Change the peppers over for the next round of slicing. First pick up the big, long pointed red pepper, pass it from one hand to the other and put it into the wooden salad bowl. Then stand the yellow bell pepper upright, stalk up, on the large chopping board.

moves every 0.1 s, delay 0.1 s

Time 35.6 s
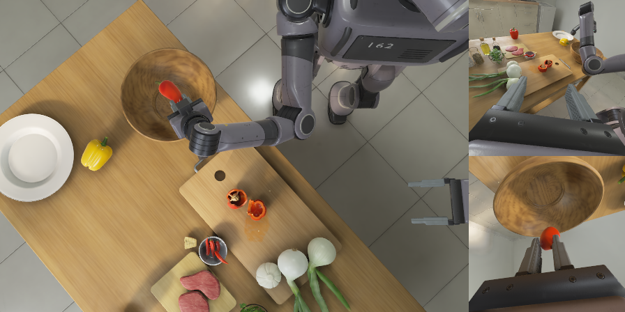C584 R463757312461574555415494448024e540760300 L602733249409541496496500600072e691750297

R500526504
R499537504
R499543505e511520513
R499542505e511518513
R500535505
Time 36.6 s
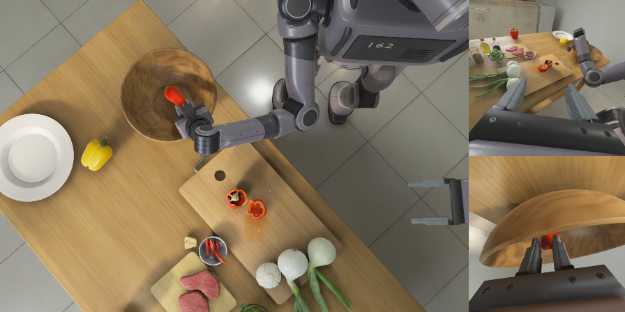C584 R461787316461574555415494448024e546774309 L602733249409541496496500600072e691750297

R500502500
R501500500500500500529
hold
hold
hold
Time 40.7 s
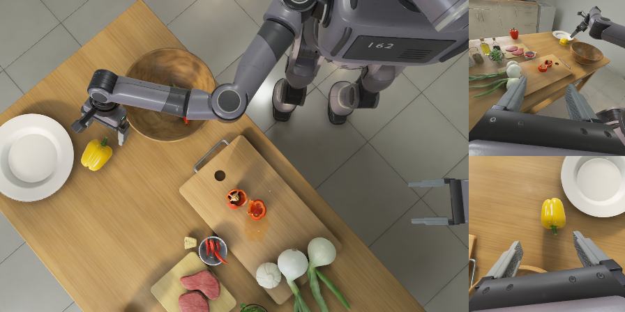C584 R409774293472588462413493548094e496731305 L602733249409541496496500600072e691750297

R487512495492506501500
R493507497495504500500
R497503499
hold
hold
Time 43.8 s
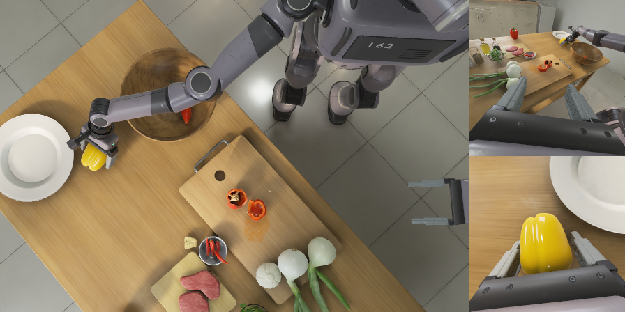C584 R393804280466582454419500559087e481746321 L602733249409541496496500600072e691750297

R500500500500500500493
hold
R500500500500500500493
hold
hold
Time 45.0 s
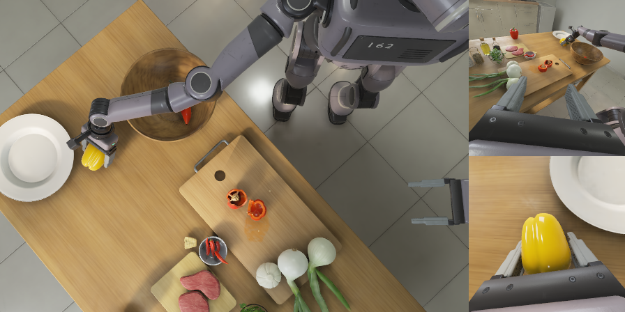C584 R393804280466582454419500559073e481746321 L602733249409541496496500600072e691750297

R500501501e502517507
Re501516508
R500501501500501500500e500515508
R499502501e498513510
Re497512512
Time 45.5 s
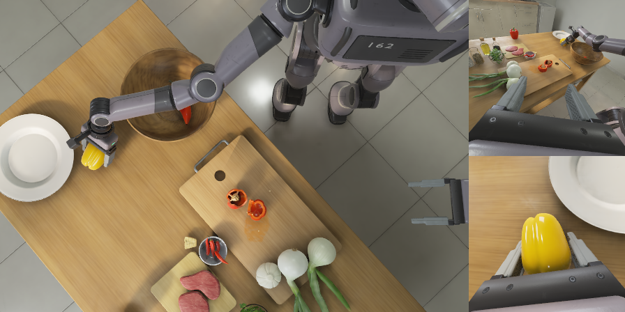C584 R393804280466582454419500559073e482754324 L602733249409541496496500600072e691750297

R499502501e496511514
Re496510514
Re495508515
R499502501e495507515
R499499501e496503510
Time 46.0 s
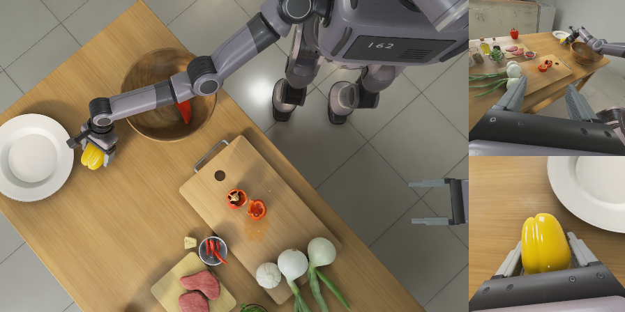C584 R393804280466582454419500559073e480760331 L602733249409541496496500600072e691750297

R500496499501499500500
R499487496501497501500
R499478494501495503500
R502472492502493504500
R506471489503489505500
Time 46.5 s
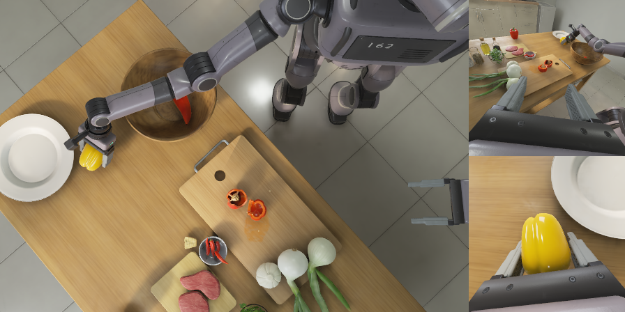C584 R393799279466582453417498556073e478759333 L602733249409541496496500600072e691750297

R512471486504483508500
R519473484505478510500e506508497
R525477481506474512500e507511499
R528478480507471514500
R530478480507470514500
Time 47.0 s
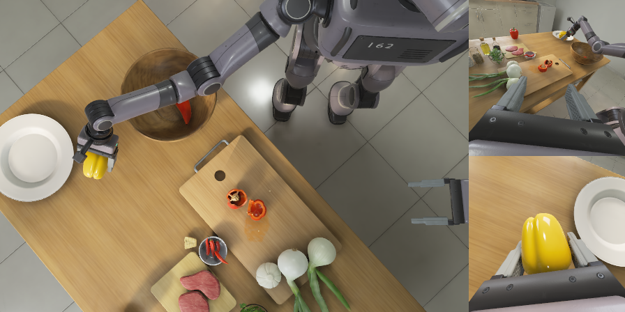C584 R402784271469581450405478524073e481761330 L602733249409541496496500600072e691750297

R531478479507470515500
R529478479506471515500
R530478479505470515500
R530477479505470516500
R530477479505470516500
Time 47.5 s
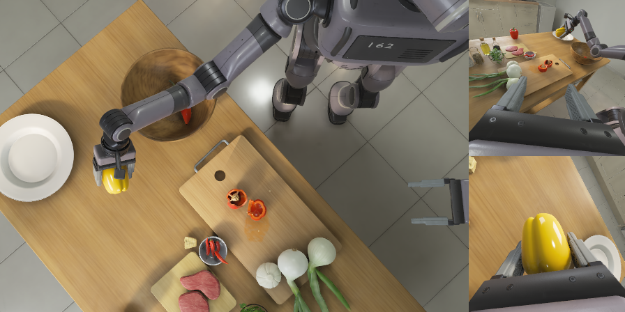C584 R418773260475579444418451469073e484764329 L602733249409541496496500600072e691750297

R530477479505470516500
R530478480505471517500
R533480480504471517500
R536484481503473516500
R541488482503473516500
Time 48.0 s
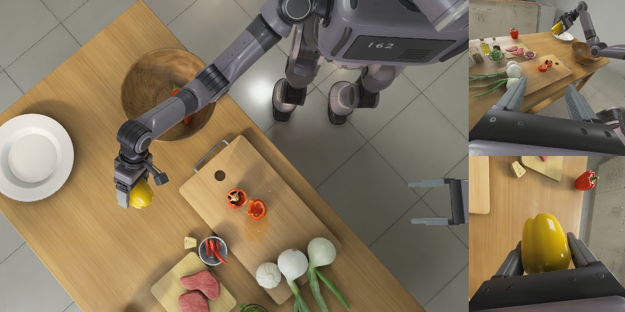C584 R436761249481577439466437430073e485763326 L602733249409541496496500600072e691750297

R544494484503474516500e503507501
R547497485502475515500
R548499486502475515500
R549499485502475515500
R550499485502475516500
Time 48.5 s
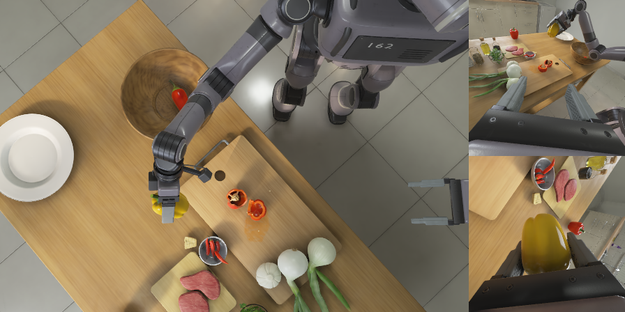C584 R461758241487575435523439424073e488767326 L602733249409541496496500600072e691750297

R550499486501476516500
R550499486500476516500
R550499485500475516500
R550499485500476516500
R549502487500477515500
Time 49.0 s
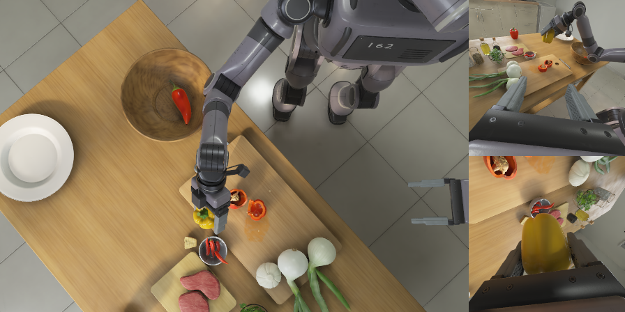C584 R488758234494573432571455446073e492768323 L602733249409541496496500600072e691750297

R549506489500478515500
R548512491499480514500
R547516492499481513500
R547519493499482512500
R546520494499483512500
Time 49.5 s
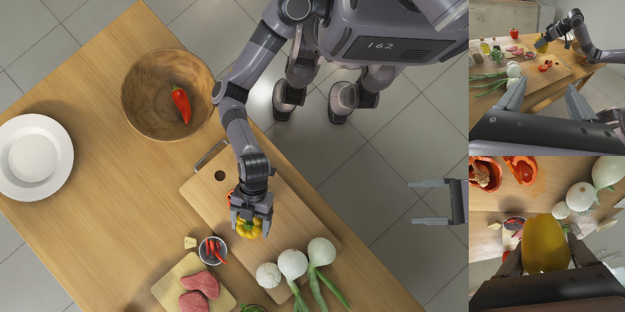C584 R515763228501572430596479479073e497770320 L602733249409541496496500600072e691750297

R542522495499484511500
R538523496499486510500
R527524497499490507500
R517525498499493504500
R508524499499496502500
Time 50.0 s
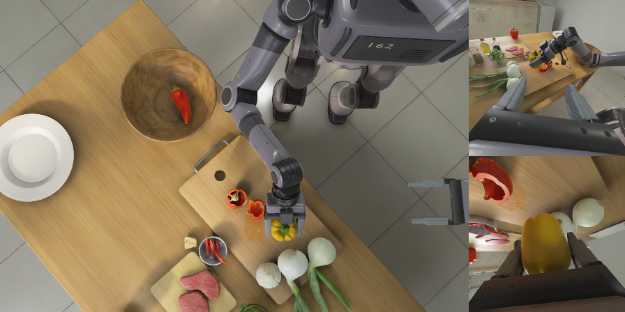C584 R536775226506571430600498506073e503774319 L602733249409541496496500600072e691750297

R502521500
R500516501
R500510501
R500505500
hold
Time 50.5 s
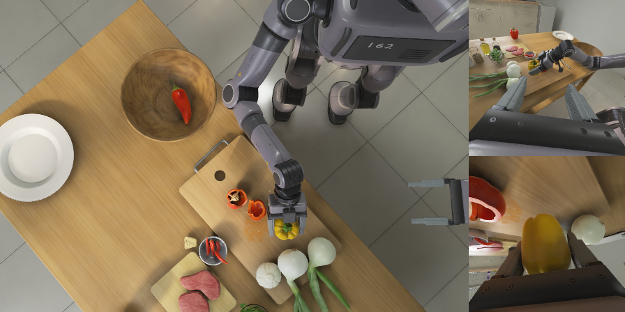C584 R538786226507570429600500509073e504778323 L602733249409541496496500600072e691750297

hold
hold
R500500500500501500500
R500501500498503500500
R501503500497504500500
R502504501497504500500
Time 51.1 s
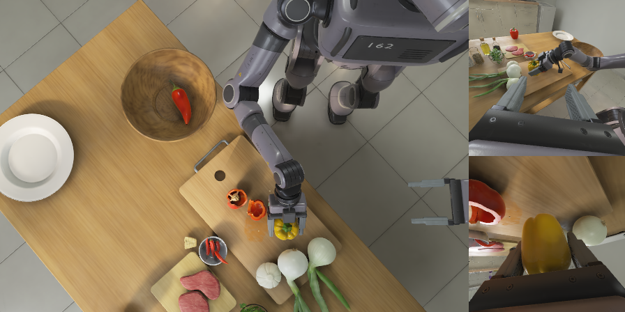C584 R538786225505570428600500507073e504779323 L602733249409541496496500600072e691750297

R503504501497504500500
R503504501497504500500
R502504501497504500500
R501504501497504501500
R502503501497504501500
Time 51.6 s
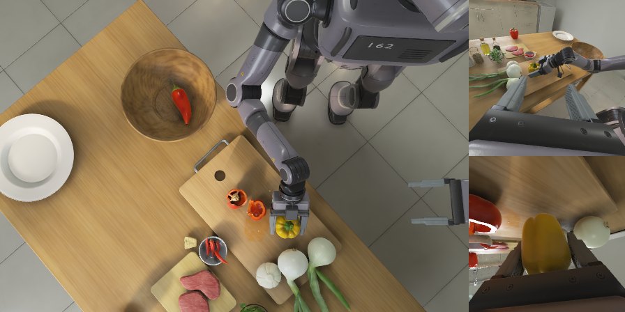C584 R539789226500566425600500500073e506782326 L602733249409541496496500600072e691750297

R502503501497503500500
R501504500
R500504500500501500500
R500503500
R501503500
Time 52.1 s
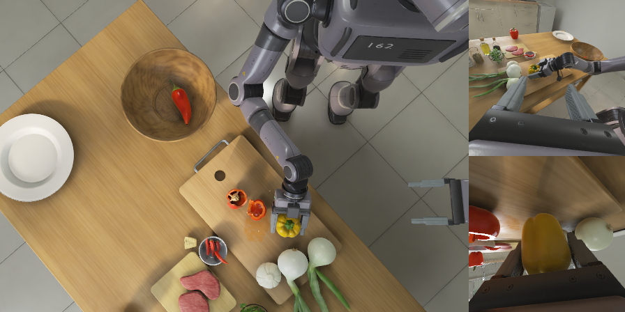C584 R540791226496563422600500495073e508784327 L602733249409541496496500600072e691750297

R500503501
R500503501
R500502500
R500503500
R500503500
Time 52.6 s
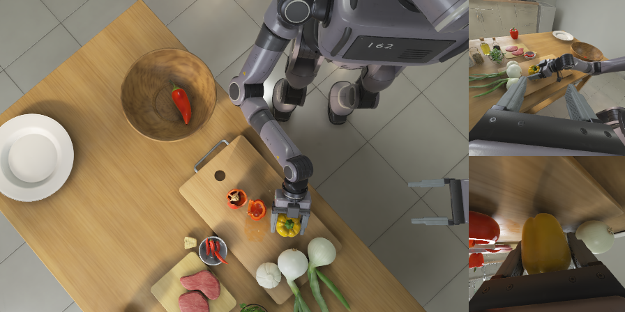C584 R540793226496563422600500495073e508784327 L602733249409541496496500600072e691750297

R500503500
R500502500
R500502501
R500503501
R500504500
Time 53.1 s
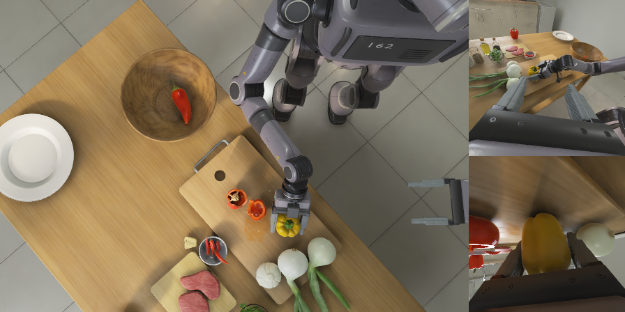C584 R540794226496563422600500495073e508785328 L602733249409541496496500600072e691750297

R500500500
hold
hold
hold
hold
hold
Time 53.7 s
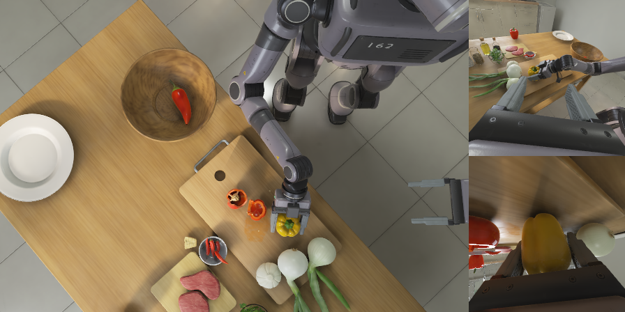C584 R540794226496563422600500495073e508785328 L602733249409541496496500600072e691750297

R500500500500500500521
hold
hold
hold
hold
hold
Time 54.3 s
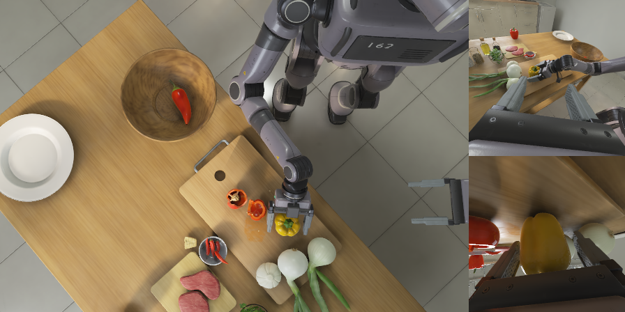C584 R540794226496563422600500495094e508785328 L602733249409541496496500600072e691750297

hold
hold
R500499501
R500497503
R500493506
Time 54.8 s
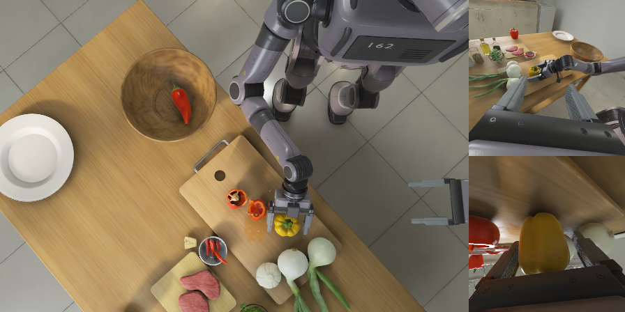C584 R540794226496563422600500495094e508785328 L602733249409541496496500600072e691750297

R500488510
R502480514
R503472518
R504464519
R505458519
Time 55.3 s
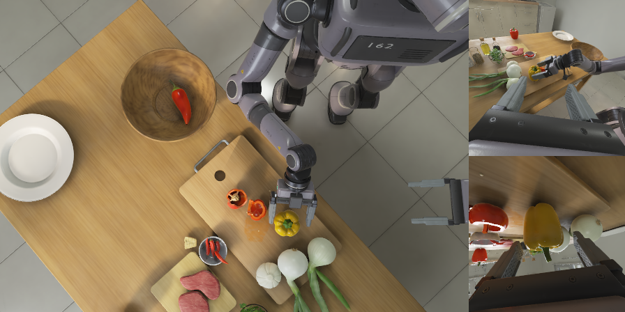C584 R541784234496563422600500495094e506784329 L602733249409541496496500600072e691750297

R508453516
R511451513
R513453510500500499500
R513457507
R510465505e508481478
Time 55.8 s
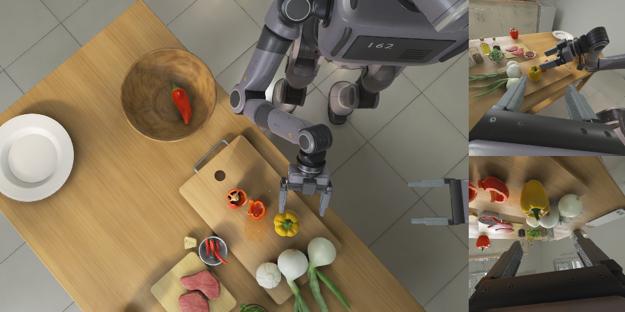C584 R546759242496563422600500495094e509778319 L602733249409541496496500600072e691750297

R506477504
R503487502
hold
hold
R500501500
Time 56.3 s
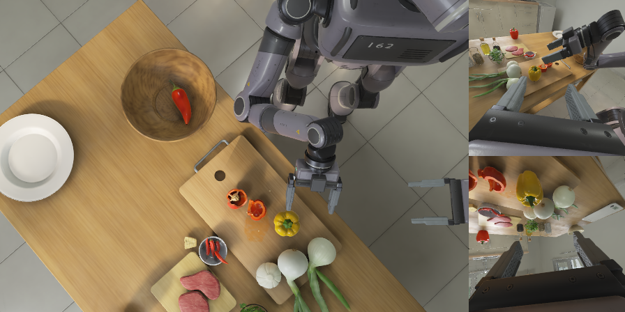C584 R548750243496563422600500495094e512772312 L602733249409541496496500600072e691750297

hold
hold
hold
hold
hold
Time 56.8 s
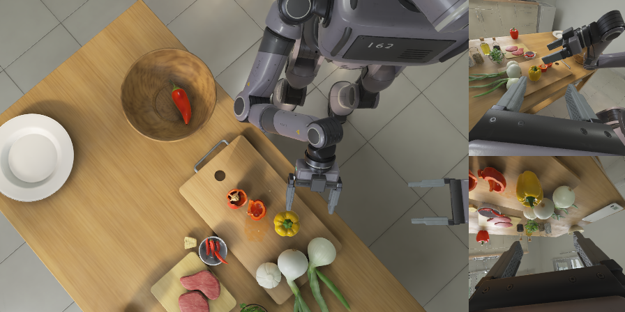C584 R548750243496563422600500495094e512772312 L602733249409541496496500600072e691750297

hold
hold
hold
hold
hold
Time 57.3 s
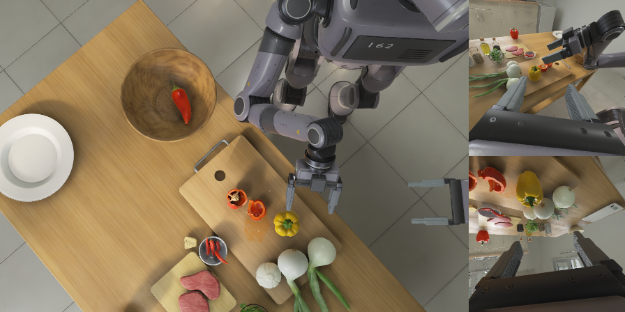C584 R548750243496563422600500495094e512772312 L602733249409541496496500600072e691750297

done
